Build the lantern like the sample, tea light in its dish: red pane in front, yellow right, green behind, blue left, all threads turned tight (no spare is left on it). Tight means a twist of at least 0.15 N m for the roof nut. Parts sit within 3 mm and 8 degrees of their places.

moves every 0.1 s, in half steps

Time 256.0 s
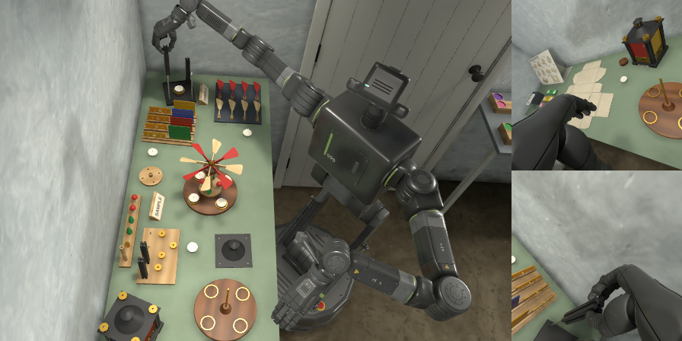C555 R446802597499600498404498471013t515533624i524560625m506560625r489542556l478542551e535780579 L559806350500600500574500567096t515512623i521394624m504394625r487393622l472396602e653770344

hold
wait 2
R502496495
hold
hold
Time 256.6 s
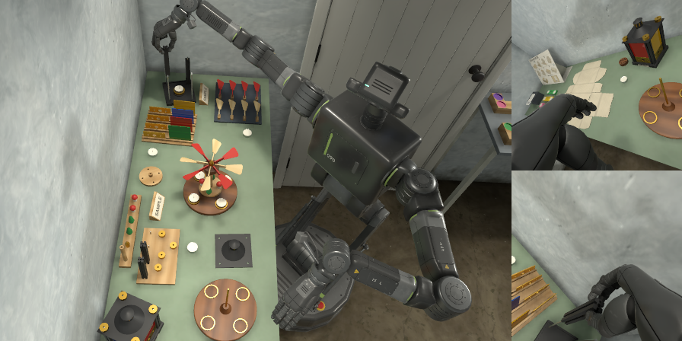C555 R446801597499600498404498471013t515533624i524560625m506560625r489542556l478542551e535780579 L559806350500600500574500567096t515512623i521394624m504394625r487393622l472396602e653770344

hold
R501498497
R501504497
R501508497
R503510496501500502500
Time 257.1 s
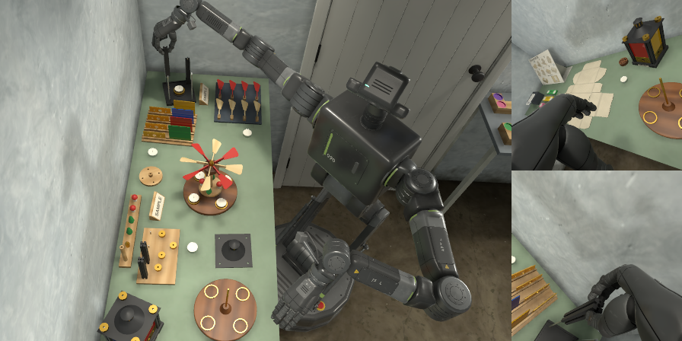C555 R446803597499600498404498471013t515533624i524560625m506560625r489542556l478542551e536781579 L559806350500600500574500567096t515512623i521394624m504394625r487393622l472396602e653770344

R503508496
R501508497
R499506498
hold
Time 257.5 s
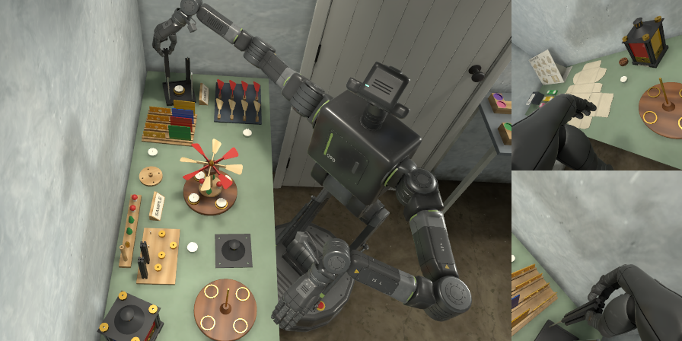C555 R446805597498600499404498471012t515533624i524560625m506560625r489542556l478542551e537782579 L559806350500600500574500567096t515512623i521394624m504394625r487393622l472396602e653770344

hold
hold
R503508496500494500500t502516495i498490496r500501500
R503522496500490500500
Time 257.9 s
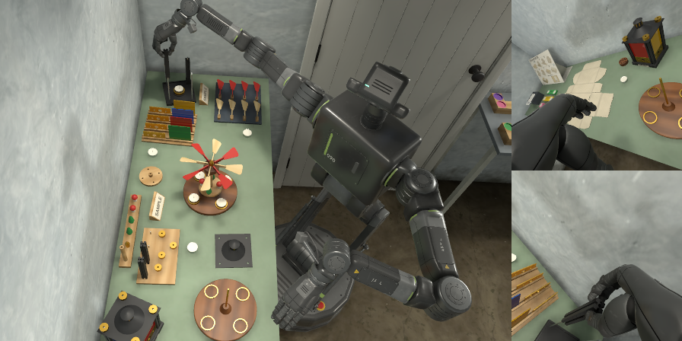C555 R446806597498600498405498469012t515533624i524560625m506559625r490543556l478542551e537782579 L559806350500600500574500567096t515512623i521394624m504394625r487393622l472396602e653770344

R501534497500488500500
R501538497500490500500
R501548497
R501560497
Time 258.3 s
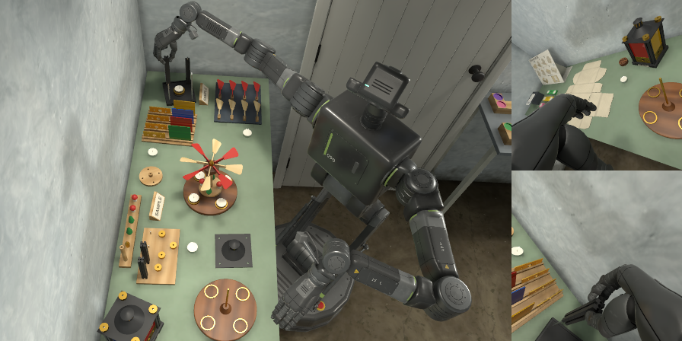C555 R446816597498600498407498464012t515532624i524560625m506559625r490543556l478542551e537784579 L559806350500600500574500567096t515512623i521394624m504394625r487393622l472396602e653770344

R501568497
R502570499
R502570499
R501568497
